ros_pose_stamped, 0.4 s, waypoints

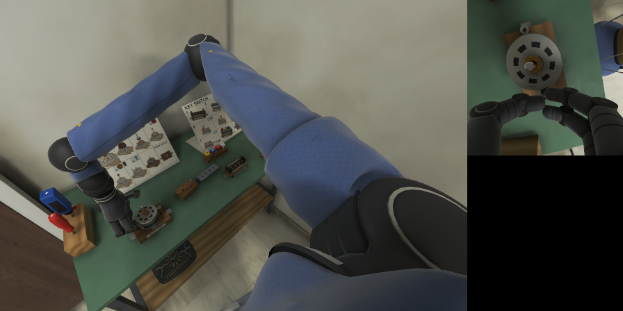R 628 48 83, -2 -1 -100, -97 25 2, 0, tips 0 -11 159, 15 9 160, -15 7 160. Base. Camera 123 -55 756, 57 -45 -69, -62 -79 0
pose: {position: {x: 0.6278, y: 0.0480, z: 0.0834}, orientation: {x: 0.613, y: -0.790, z: -0.003, w: 0.012}}
gripper: {position: 0.0000}
thumb: {thumb_x: 0.0000, thumb_y: -0.0115, thumb_z: 0.1588}
index: {index_x: 0.0152, index_y: 0.0086, index_z: 0.1602}
middle: {middle_x: -0.0152, middle_y: 0.0069, middle_z: 0.1597}
base: {forward: 0.0000, left: 0.0000, turn_left: 0.000}

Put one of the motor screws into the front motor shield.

pose: {position: {x: 0.6282, y: 0.0476, z: 0.0752}, orientation: {x: 0.613, y: -0.790, z: -0.003, w: 0.012}}
thumb: {thumb_x: 0.0000, thumb_y: -0.0103, thumb_z: 0.1584}
index: {index_x: 0.0152, index_y: 0.0071, index_z: 0.1600}
middle: {middle_x: -0.0152, middle_y: 0.0068, middle_z: 0.1597}
